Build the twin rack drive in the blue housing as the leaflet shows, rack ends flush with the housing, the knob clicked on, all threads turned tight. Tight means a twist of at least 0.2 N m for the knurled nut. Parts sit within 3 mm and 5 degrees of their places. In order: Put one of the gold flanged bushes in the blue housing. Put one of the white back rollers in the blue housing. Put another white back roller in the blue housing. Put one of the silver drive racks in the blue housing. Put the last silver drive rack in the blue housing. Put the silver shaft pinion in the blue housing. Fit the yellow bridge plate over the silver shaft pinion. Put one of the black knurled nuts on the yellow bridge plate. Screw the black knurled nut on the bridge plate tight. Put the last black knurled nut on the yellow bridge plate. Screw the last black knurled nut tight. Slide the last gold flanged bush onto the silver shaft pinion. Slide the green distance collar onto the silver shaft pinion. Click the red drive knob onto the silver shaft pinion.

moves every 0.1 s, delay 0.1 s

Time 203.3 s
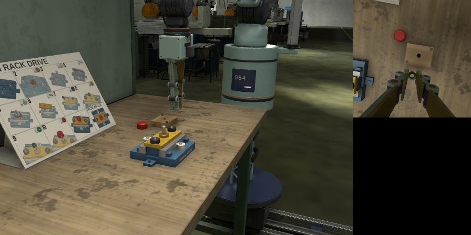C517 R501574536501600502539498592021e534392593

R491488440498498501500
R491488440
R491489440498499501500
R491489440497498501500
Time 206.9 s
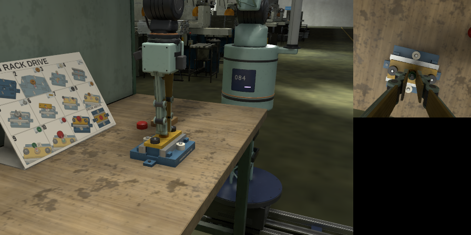C517 R492576479500600500533500594021e535427568

hold
hold
hold
hold
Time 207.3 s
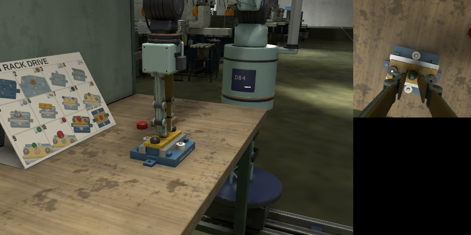C517 R492577479500600500533500594032e535427568

hold
hold
R500493500500500500524
R499485502
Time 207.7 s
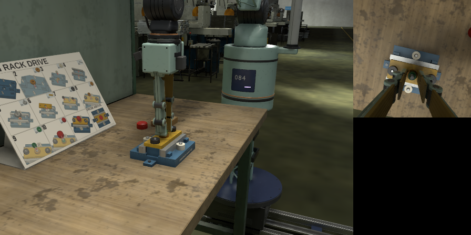C517 R492577479500600500533500594032e535427568

R495477514
R490475527
R484482541500499499500
R480494550501498499500
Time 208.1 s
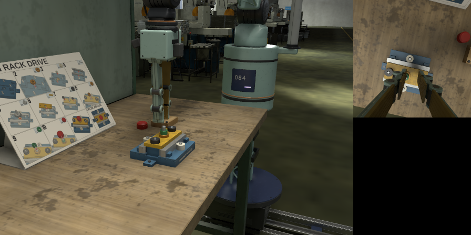C517 R489567487499600499533501595033e535418573

R478505555501498499500
R479509555501498500500
R479511555502498500500
R479513554502498500500
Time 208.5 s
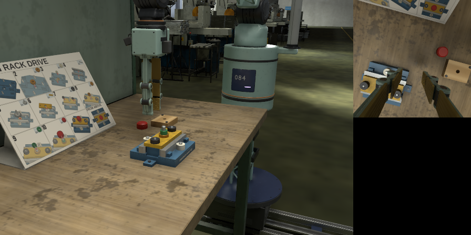C517 R480570510500600498530502595056e528406584

R480514553502498499500
R481515550502498500500
R485518539502498500500
R490519527502498500500
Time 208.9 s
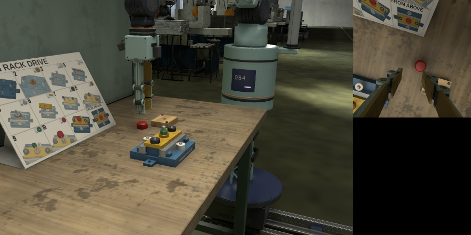C517 R472576532500600498527501596056e519402594

R495517513
R498513504
R500506500
hold
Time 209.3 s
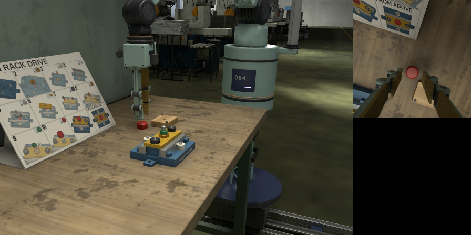C517 R470582537501600499525500597056e515404595

hold
R500505500
R500511500
R500516500
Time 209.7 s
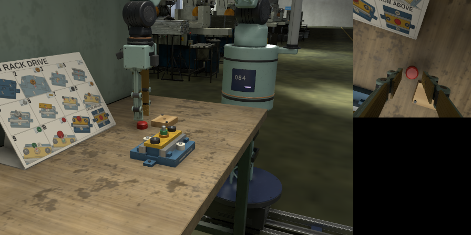C517 R470584537500600500525500597056e515405594

R500516500
R500513500
R500509500
hold
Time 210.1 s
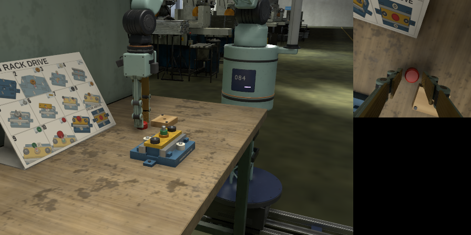C517 R470590537500600500525499597056e513410592

hold
hold
R500500500500499500500
hold
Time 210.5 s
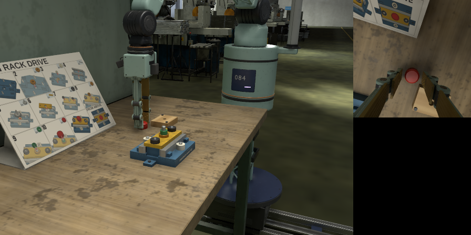C517 R470590537500600500525500597056e513410592

hold
R500500500500500500473
hold
hold
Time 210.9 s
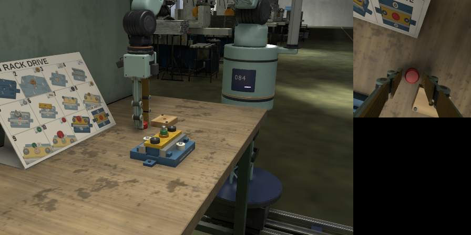C517 R470591537500600500524500597053e513411592

hold
hold
hold
hold
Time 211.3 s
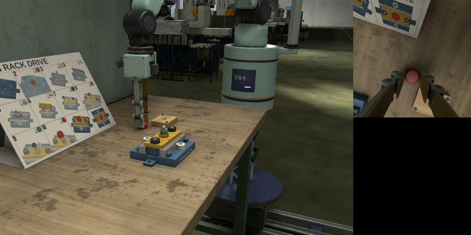C517 R470591537500600500525500597038e513411592

hold
R500492500
R501483498
R504472491
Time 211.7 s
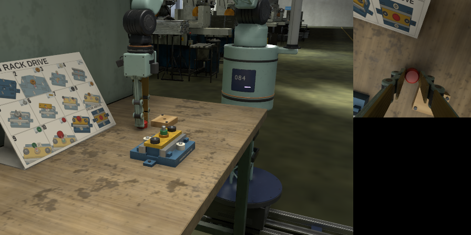C517 R470588537500600500525500597038e513410592

R508468480
R514469465
R518475452
R521481445
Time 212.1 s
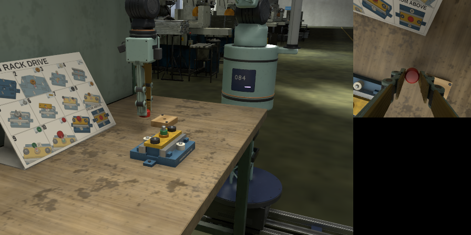C517 R474575526500600500525500597038e520404592

R522483444
R522483444
R521484443
R521485445
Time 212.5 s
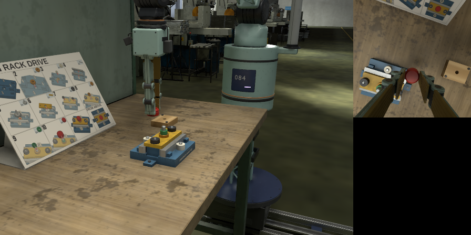C517 R483567503500600502525498597038e529409582

R520489447
R517497455
R513506466
R507511482
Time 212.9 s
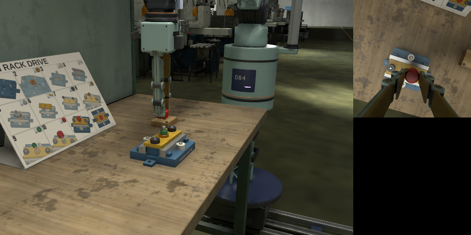C517 R491564482500600502525498597038e535418572

R502511494
R500508500
hold
R500500500
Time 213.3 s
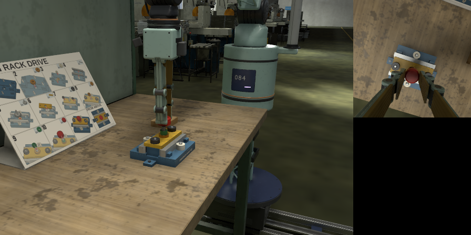C517 R492567479500600500525500597038e536422570

hold
hold
R500502500
R500503500
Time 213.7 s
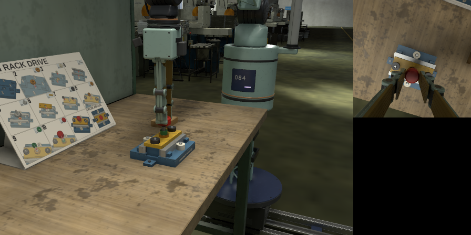C517 R492567479500600500525500597038e536422570

R499505500
R500505500
R500505500
R500505500
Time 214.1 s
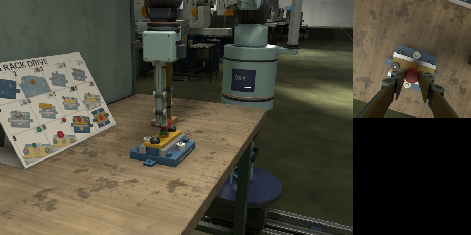C517 R492569479500600500525500597038e536423569

R500505500
R500505500
R500505500
R500505500
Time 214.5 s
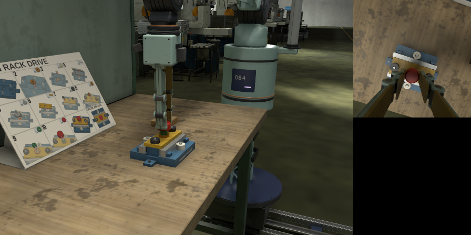C517 R492571479500600500525500597038e536424569

R500506500
R500508500
R500510500
R500512500
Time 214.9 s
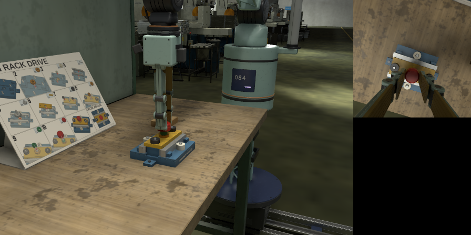C517 R492572479500600500525500597038e536425569

hold
hold
hold
R500506500
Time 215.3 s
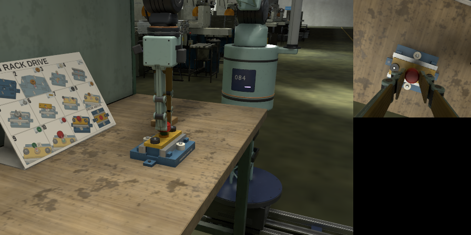C517 R492572479500600500525500597038e535425569

R500501500
R500498500
R500496501
R500495500
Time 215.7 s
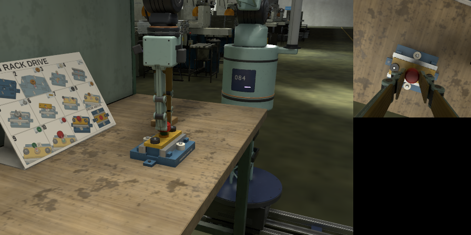C517 R492572479500600500525500597038e536425569

R500496500
hold
hold
R500498500500500500520
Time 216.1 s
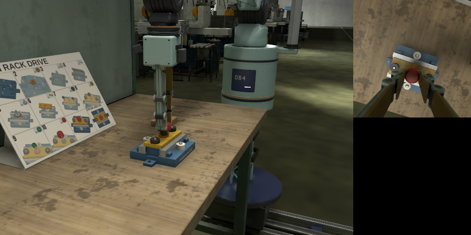C517 R492572479500600500525500597038e536424569

R500501500
hold
R500502500
R500497500
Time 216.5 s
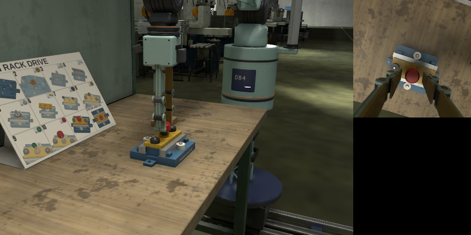C517 R492572479500600500525500597058e536424569

R500490500
R500481500
R500472500
R500465501
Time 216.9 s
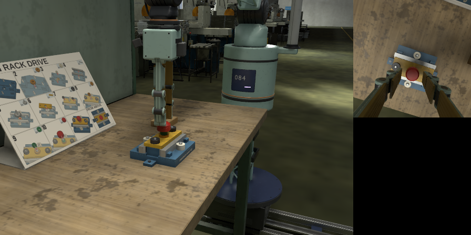C517 R492566479500600500525500597058e536422570

R500462501
R500463500
R500468499
R500476499
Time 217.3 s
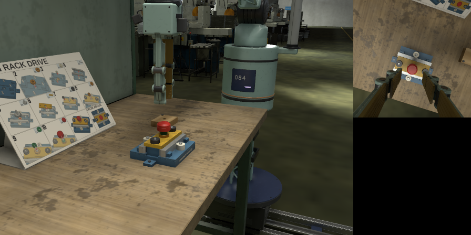C517 R492550479500600499525501597058e538413574

R500485500
R500493500
hold
R500500500
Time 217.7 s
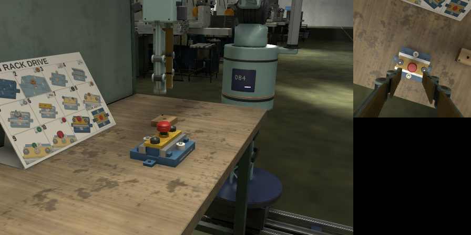C517 R492544479500600500525500597058e539410575

hold
hold
hold
hold
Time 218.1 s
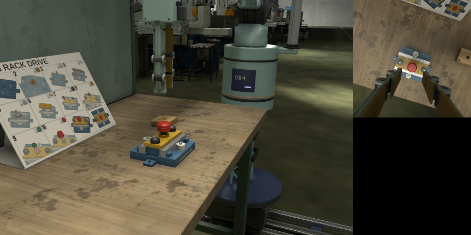C517 R492544479500600500525500597058e539411575

hold
hold
hold
hold
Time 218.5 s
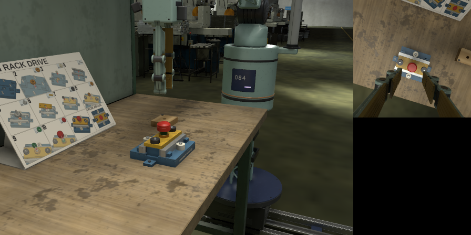C517 R492544479500600500525500597058e539411575

hold
hold
hold
hold
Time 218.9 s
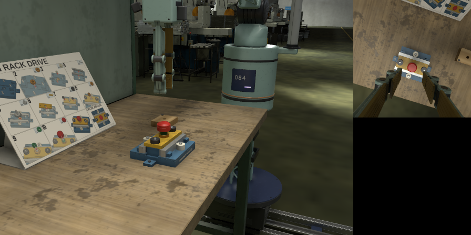C517 R492544479500600500525500597058e539411575

hold
